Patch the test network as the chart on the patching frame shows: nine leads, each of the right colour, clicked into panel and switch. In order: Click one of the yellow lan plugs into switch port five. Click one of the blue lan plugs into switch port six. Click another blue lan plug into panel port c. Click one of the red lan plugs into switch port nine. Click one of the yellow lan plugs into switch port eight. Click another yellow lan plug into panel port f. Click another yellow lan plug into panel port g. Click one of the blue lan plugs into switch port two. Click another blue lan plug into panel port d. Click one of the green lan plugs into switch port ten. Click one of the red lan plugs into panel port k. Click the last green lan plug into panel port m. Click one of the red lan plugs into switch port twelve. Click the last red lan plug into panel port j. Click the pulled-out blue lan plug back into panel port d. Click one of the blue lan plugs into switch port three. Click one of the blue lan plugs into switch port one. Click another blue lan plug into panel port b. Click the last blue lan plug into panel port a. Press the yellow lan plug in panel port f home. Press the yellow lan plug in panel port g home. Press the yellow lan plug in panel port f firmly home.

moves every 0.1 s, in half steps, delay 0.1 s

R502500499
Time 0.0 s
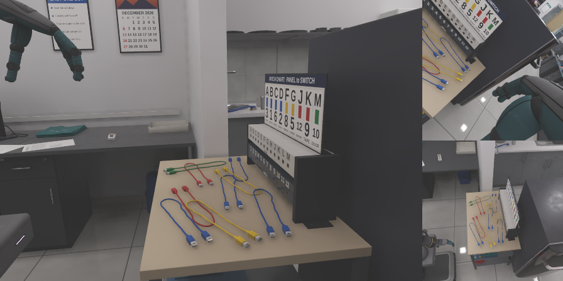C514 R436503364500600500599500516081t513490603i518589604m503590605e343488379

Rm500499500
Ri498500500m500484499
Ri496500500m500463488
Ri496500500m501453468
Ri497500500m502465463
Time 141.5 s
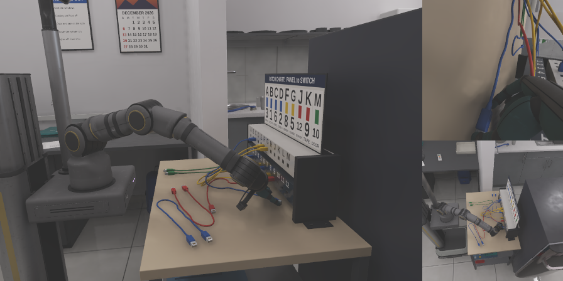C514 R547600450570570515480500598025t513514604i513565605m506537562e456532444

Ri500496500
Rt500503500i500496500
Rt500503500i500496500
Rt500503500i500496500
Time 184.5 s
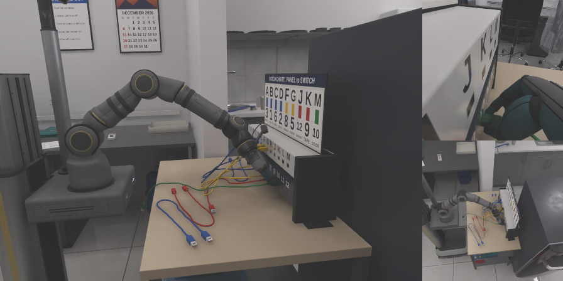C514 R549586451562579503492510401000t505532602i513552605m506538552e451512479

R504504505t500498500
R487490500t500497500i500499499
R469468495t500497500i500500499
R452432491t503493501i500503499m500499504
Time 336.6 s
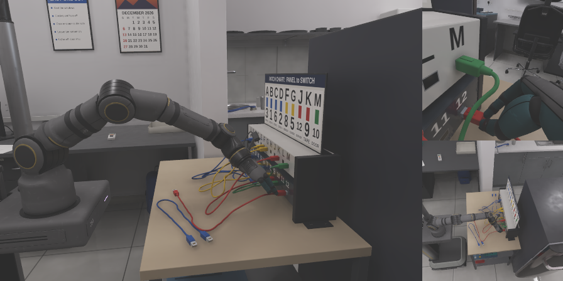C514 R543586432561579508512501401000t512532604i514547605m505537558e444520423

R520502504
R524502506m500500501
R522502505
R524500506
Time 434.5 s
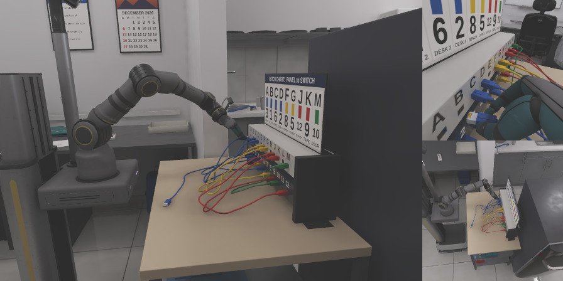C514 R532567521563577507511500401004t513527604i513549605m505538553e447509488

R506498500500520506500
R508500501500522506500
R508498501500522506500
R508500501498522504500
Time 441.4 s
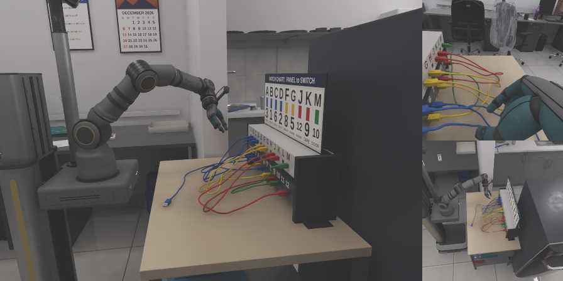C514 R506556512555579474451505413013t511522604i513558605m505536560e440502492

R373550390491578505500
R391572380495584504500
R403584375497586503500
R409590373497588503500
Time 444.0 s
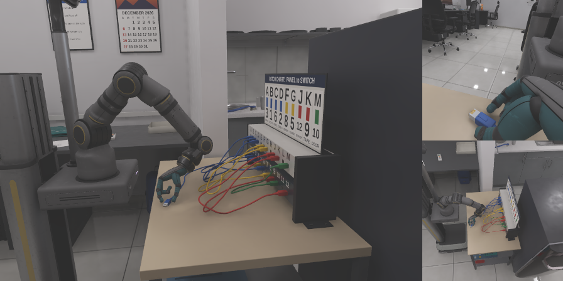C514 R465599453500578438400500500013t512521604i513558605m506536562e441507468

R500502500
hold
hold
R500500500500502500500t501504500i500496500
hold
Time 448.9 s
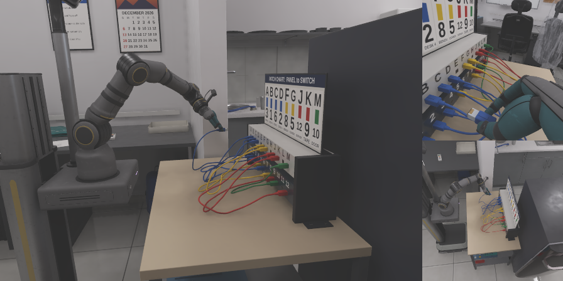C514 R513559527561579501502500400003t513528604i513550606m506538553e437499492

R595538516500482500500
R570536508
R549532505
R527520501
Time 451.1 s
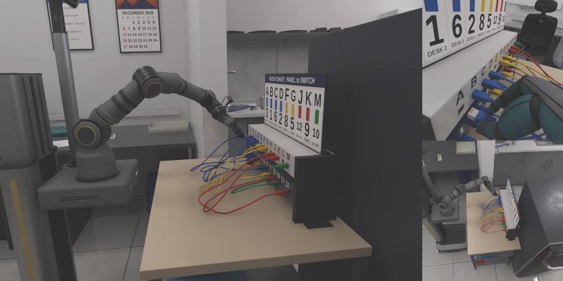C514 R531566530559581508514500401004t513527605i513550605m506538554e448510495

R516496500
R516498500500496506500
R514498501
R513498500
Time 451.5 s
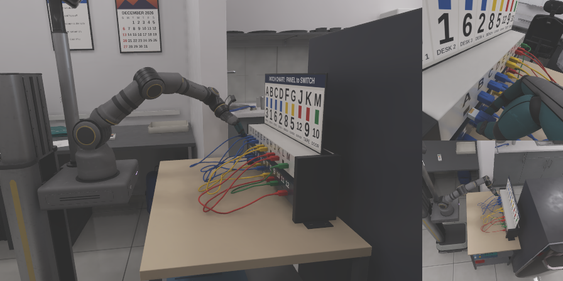C514 R533566530553584511518501402004t513527605i513550605m506538554e449511495

R508498501503504500500t502507497
R507500502506506500500
R507500502506510500500
R507500502506510500500
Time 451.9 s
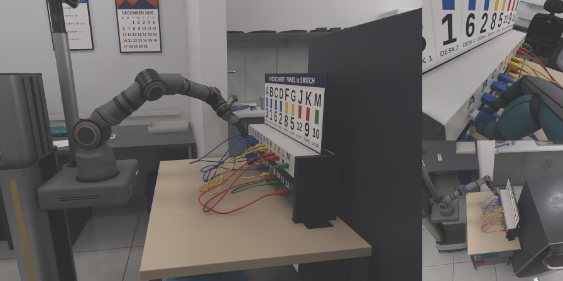C514 R535566531553584511517502401004t513528604i513550605m506538554e450512496

R510500502506510500500t502507498i501492498
R510500502506508500500t503509498i502491497
R511500501t503510497i502489496m500500499
R508500501503504500500t502511497i502487496
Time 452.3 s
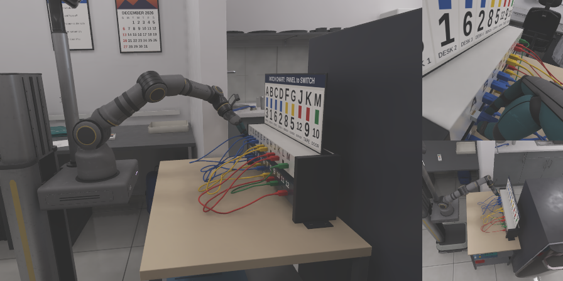C514 R536566531553584511512505401004t513528604i513551606m506538554e451514497

Rt503513496i502486495
Rt503514496i502485495
hold
hold
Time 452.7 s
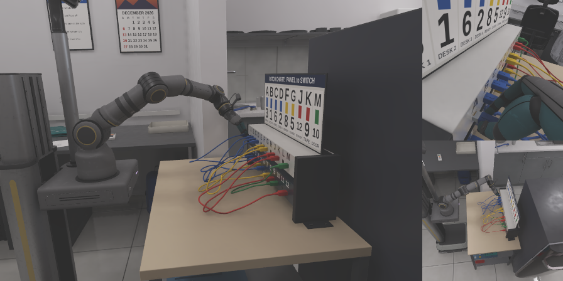C514 R536566531553584510510506401003t512529604i513550605m506538553e451515498

Ri503485494
hold
Rt504519492i504479491
R506502500503502500500t506530484i507469482m500500501
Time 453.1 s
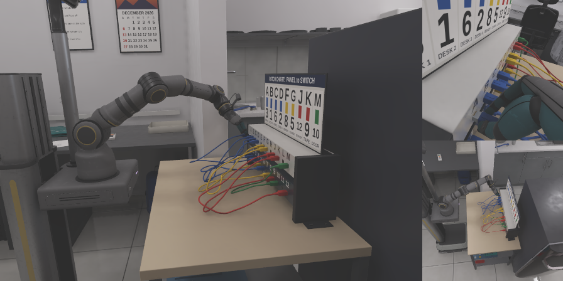C514 R536566531553584510510506401003t512529604i513550605m506538553e451515498

R506500500506504500500t507535479i508464477
R507500502507504502500t507535479i509464476
R510500502507506502500m500500499
R513500502506506500500i509463476
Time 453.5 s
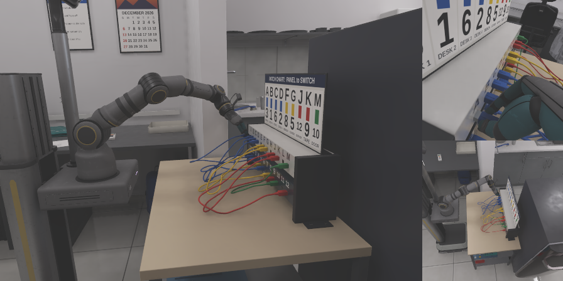C514 R537566531553584511508508401001t512530604i513550605m506537554e452516498

R515502503506506500500
R515502503506506500500
R517502504506506500500
R518502506506506500500
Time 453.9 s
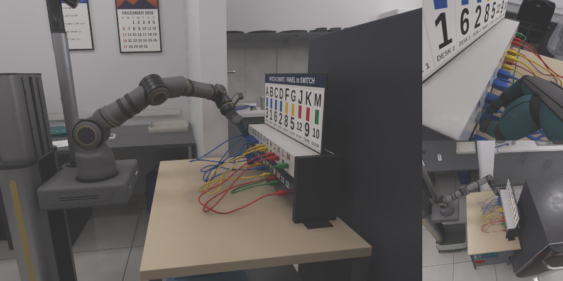C514 R537566531553584511505511401001t510531603i513551605m506537552e452517499

R518504506506506500500
R519504507507508499500
R519504507507508499500t510533480i509462475
R521506509507508499500
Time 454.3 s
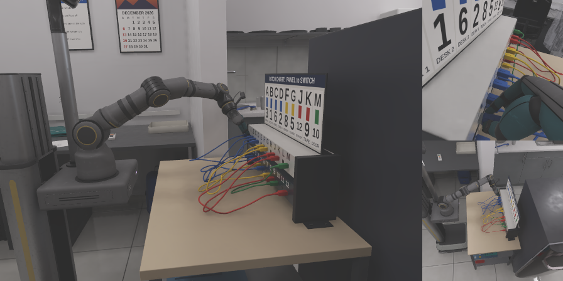C514 R538565531553584511500513401000t507532602i513551606m506537552e453519500

R521506509506506500500
hold
Rt514530482
hold
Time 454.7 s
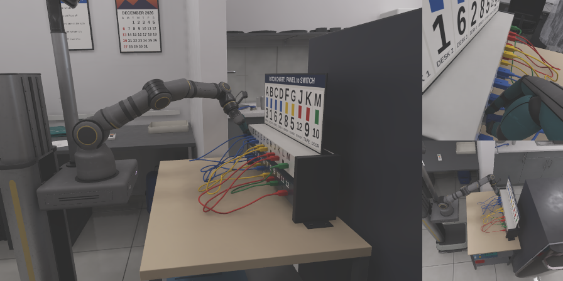C514 R539565532553584511495516401000t503534601i513552606m506537552e454521503

hold
R504506505t513527486i508464479
R495506504t506513495i503482493
R494506502t500499500i500501500
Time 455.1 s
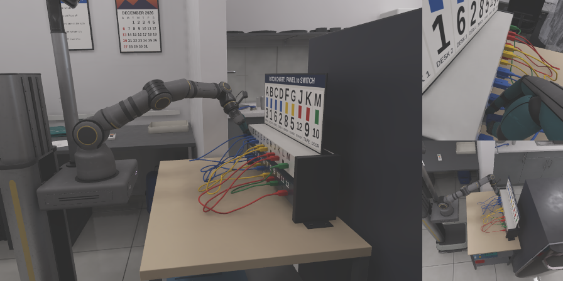C514 R539565532553584511495516401000t503534601i513552606m506537552e454522503

R493506504500496500500
R487506500495490497500t500498500i500501500
R477504498489484494500t500498500i500500499
R469502495484480490500t500496500i500502499
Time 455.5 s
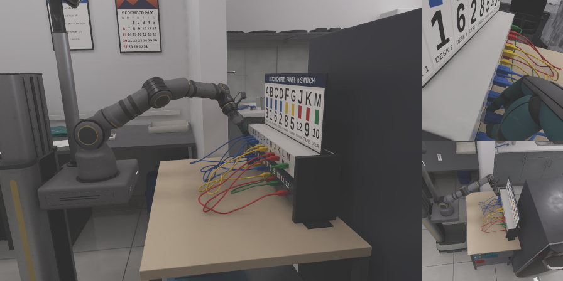C514 R538566532554584512498515401002t503532601i513556606m506537552e453519501

R467502492481480490500t505492502i500502499m500499504
R469502492482482492500t507493503m500498506
R472502492485484492500t507494503i500499500m499498506
R482502494t505497501m499500505
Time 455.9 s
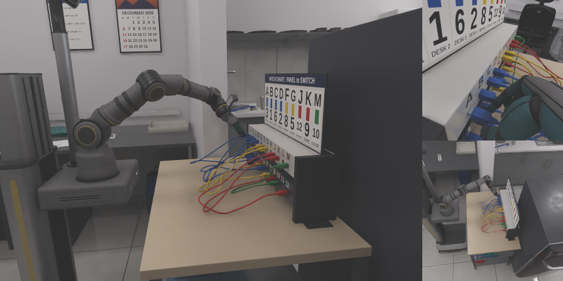C514 R533567531557581509510504401010t509524604i513558605m506535558e449512496

R490500495495494497500t503499501m499501504
R497500497497498500500t502499500m500501503
hold
Rt501500500
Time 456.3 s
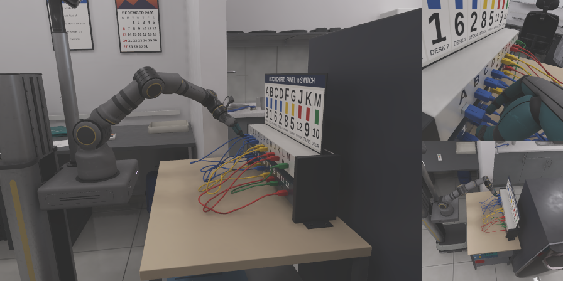C514 R532567531558581509513501401011t512523604i513557605m505536562e448511495

hold
Rt501502500i500497500
R499498498t500504500i500495500
R499498496t500504500i500495500
R499496496t500504500i500495500
R499496496t500503500i500495500
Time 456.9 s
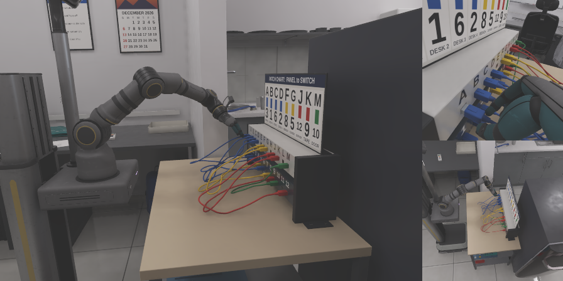C514 R531567531558581509513501401006t512526604i513552605m505536562e448510496

R497496497t500503500i501494500
Rt500503501i500498500
R500498497t500504500i500500499
R503498497t500505500
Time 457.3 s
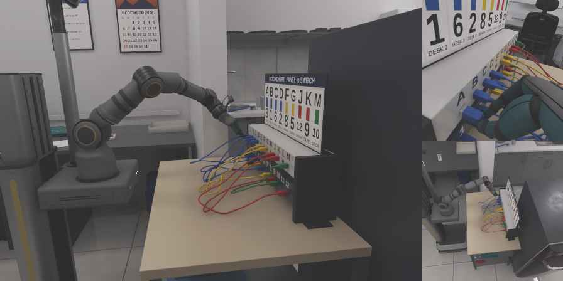C514 R531566530558581509513501401000t513530605i513549606m505536562e448510495

R506498498t500506500
R507498499t500501500i500499500
R510500499t502508496i502490497m500500499
R513500500t503514494i503484494m500500497
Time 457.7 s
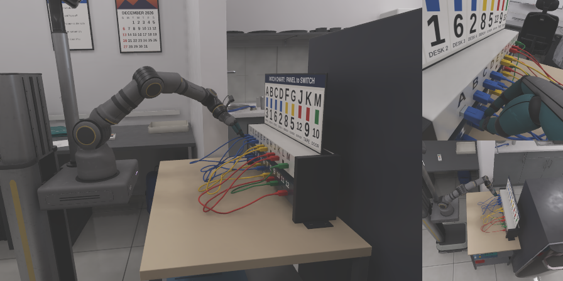C514 R531566530558581509513501401000t511533605i513550605m505536562e448510495

R517500501t503508497i502490497
R520500501t502504499i501493498
R521502503m500500499
R524502503i501493498
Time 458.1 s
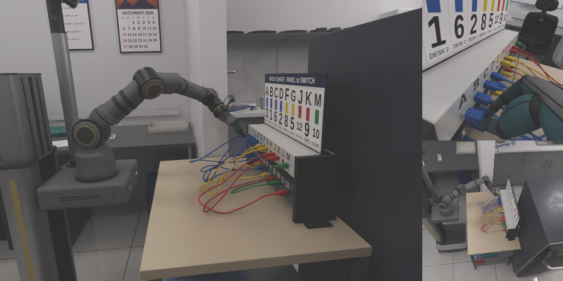C514 R532565530558581508513501401000t510534604i513549605m505536559e449511496

R527504503
R530504504
R528506502
R531504502
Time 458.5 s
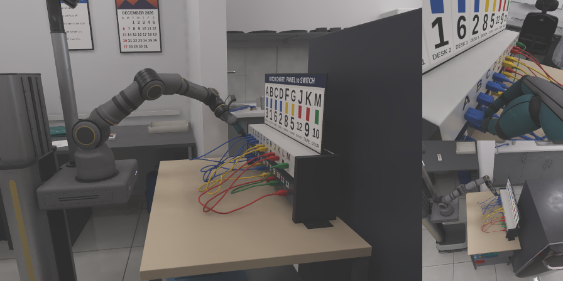C514 R533565530557582508512501401000t510534604i513549605m505537559e449512497

R506504500500500500500
R504504499
hold
R507502499502498499500
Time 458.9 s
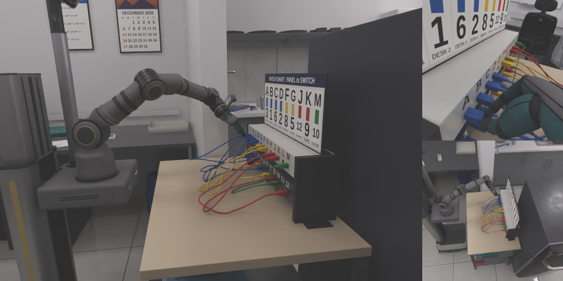C514 R533565530557582508512501401000t511534604i513548605m505537559e449512497

hold
hold
R504504499
R502504499
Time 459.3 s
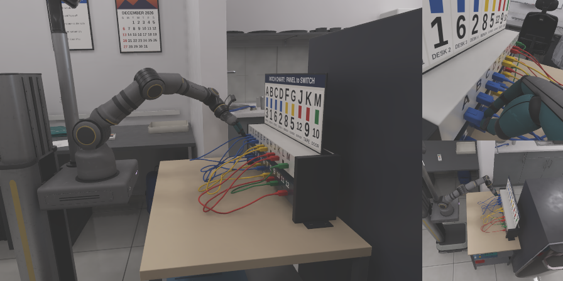C514 R533565530557581508512501401000t511534604i513548605m505536559e449512496

R499504498
R499502498
R499502498500498500500
Rt501506498
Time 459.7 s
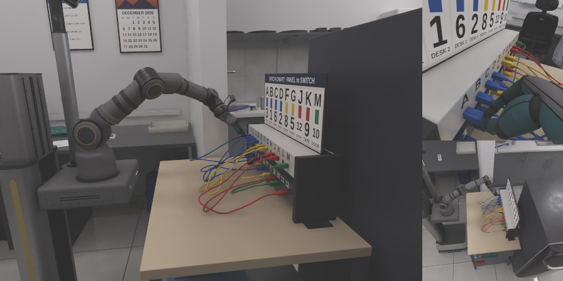C514 R533566530558581509512502401000t512533604i513547605m505536559e449511496

hold
Rt500506498
Rt501506498i501494498m500500499
hold
Rm500500499
Rt501502499i501498499m500500501
R502500499t501494500i500505500m500500502
Rt500489500i499509500m500501503
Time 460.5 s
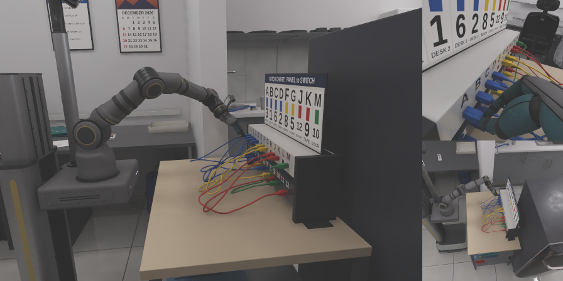C514 R532566530558581509513501401000t512533604i514548605m505537559e448511496

Rt500488500i499510500m500500502
Rt500492500m500500502
Rt500497500
Ri500500501m500500501
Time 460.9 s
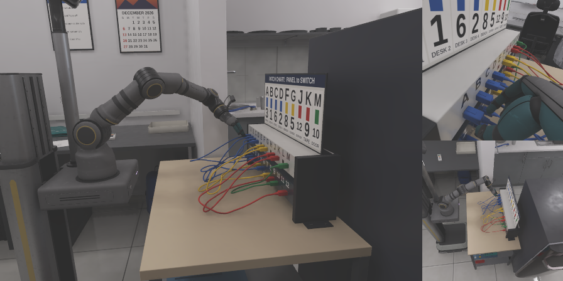C514 R533566530558581509513501401012t513522604i513557605m505537561e448511496

hold
hold
R499496498
R483486493
R467472483500500497500
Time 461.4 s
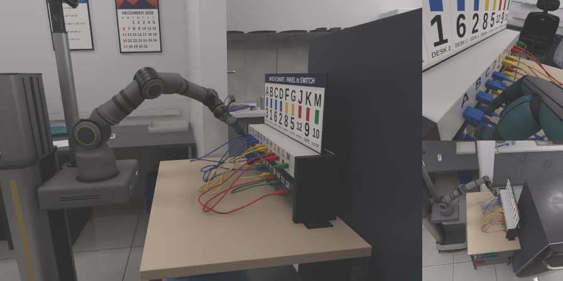C514 R533566530558581509513501401013t513521604i513557606m505537562e448511496

R454458447500500494500
R453452406501502492500
R470460364501502489500
R491472339500502487500
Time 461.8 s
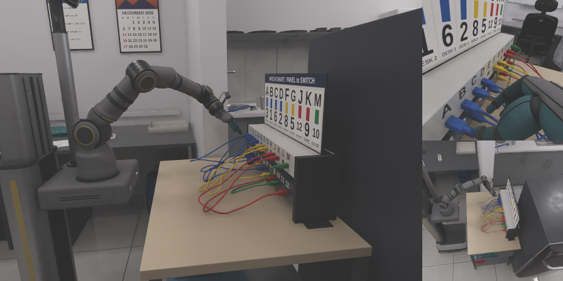C514 R527561524560580509513501401013t513521604i513557606m505537562e442503490

R510486331500502487500
R521494334500502487500
R533506361501502489500
R544516391499502490500e503508463
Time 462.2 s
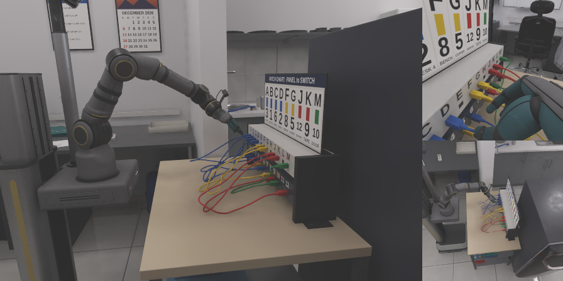C514 R527557499566575509513500401013t513521604i513557606m505537562e430495482

R548522433
R542524466
R529518488
hold
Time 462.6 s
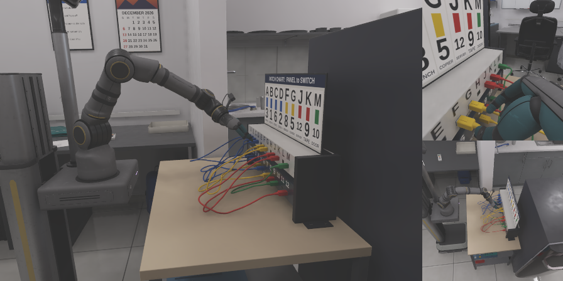C514 R534560486569572508512500401013t513521604i513557606m505537562e431497477

R507504499502500499500
hold
hold
hold
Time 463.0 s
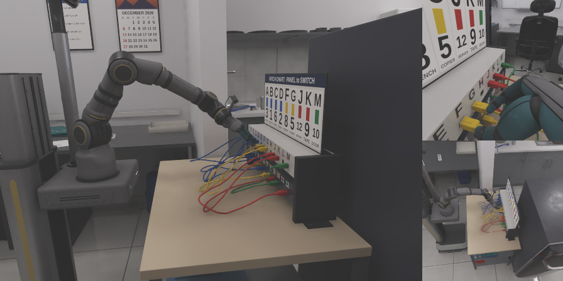C514 R536561485569572508512500401013t513521604i513557606m505537562e433498476

Rt500501500i500499499
hold
R499498498
hold
R500502500
R507510502
R515518503
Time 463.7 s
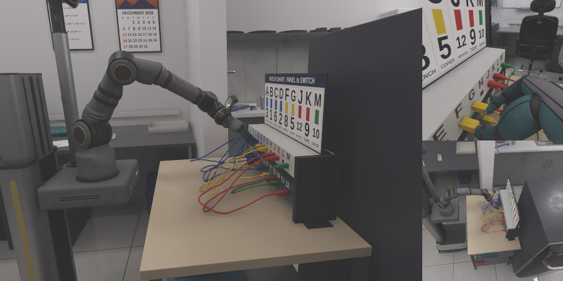C514 R536561485569572508512500401012t513522604i513556605m505537562e433498476

R521522503
R523524502
R520522501
R518520503
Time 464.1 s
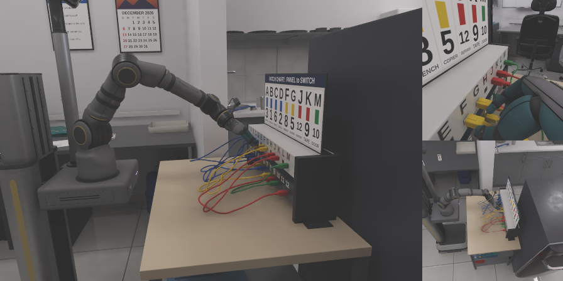C514 R538564486569572508512500401012t513522604i513556605m505537562e436500476

hold
hold
hold
hold
